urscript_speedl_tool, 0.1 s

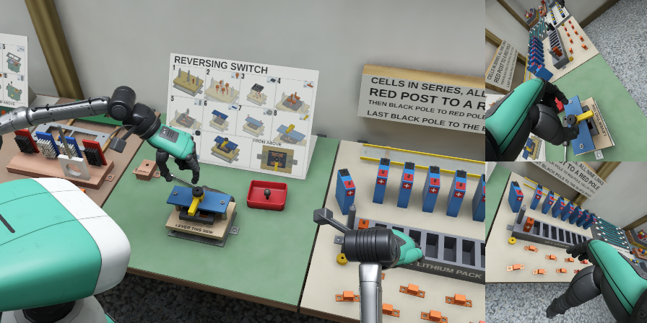R 218 858 585, 0 100 0, 68 0 73, 96, tips 15 -12 123, 21 106 124, 4 106 125, -13 107 122, -28 104 102. L -184 869 862, 1 100 -1, -99 1 17, 28, tips 15 -17 125, 16 -76 126, 6 -44 74, -10 -40 66, -21 -39 59. Base. Camera 1926, -4 69 72, 100 5 0

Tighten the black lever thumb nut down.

speedl(in_tool([0.000, 0.000, 0.000, 0.00, 0.00, 0.00]), a=5) # right
rq_move(0) # right
set_thumb([0.000, 0.000, 0.000]) # right
set_index([0.000, 0.000, 0.000]) # right
set_middle([0.000, 0.000, 0.000]) # right
set_ring([0.000, 0.000, 0.000]) # right
set_little([0.000, 0.000, 0.000]) # right
speedl(in_tool([0.144, 0.120, -0.067, 0.04, 0.06, -0.81]), a=5) # left
rq_move(181) # left
set_thumb([0.000, 0.000, 0.000]) # left
set_index([0.000, 0.000, 0.000]) # left
set_middle([0.000, 0.000, 0.000]) # left
set_ring([0.000, 0.000, 0.000]) # left
set_little([0.000, 0.000, 0.000]) # left
set_base([0.000, 0.000, 0.00])
